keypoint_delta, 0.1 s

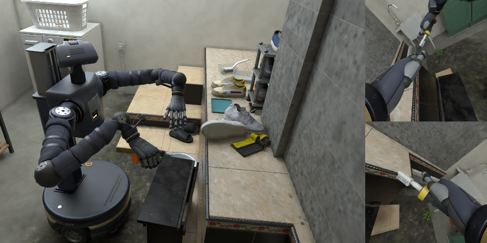R -80 732 818, 15 98 -14, 82 -21 -54, 0, tips 65 96 78, 21 42 88, 5 38 83, -11 38 76, -29 41 67. L -15 708 1122, -12 98 -15, -10 14 99, 28, tips 55 -104 75, 26 -140 101, 4 -154 102, -18 -145 98, -40 -123 85. Base. Camera 1564, 3 53 85, 100 -6 0

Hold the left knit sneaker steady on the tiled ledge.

R500500500t499499502i500499494m500500493r500499496l500499498 L500500500501499496500501505t501500500i501497496m500501500r500500500l500500500 B500500485
